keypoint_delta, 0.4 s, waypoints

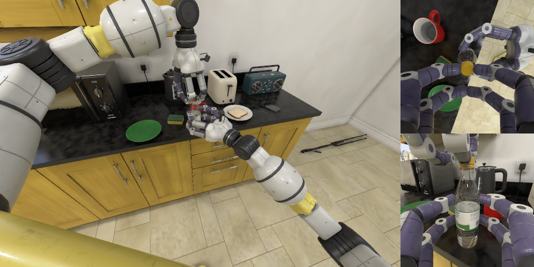R -29 443 667, -68 0 73, 73 0 68, 51, tips 30 -38 234, 29 39 234, -29 38 234, -29 -38 234. L -53 340 653, 1 100 1, 52 0 -85, 24, tips 29 24 210, 29 -26 210, -29 -10 209, -29 10 209. Camera 1450, 0 65 76, 100 0 0

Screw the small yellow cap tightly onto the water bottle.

R500503500511501511489502491t500520494i500472491m500472491r500528491 L497505508483500508512500489t500487494i500520491m500516490r500484490
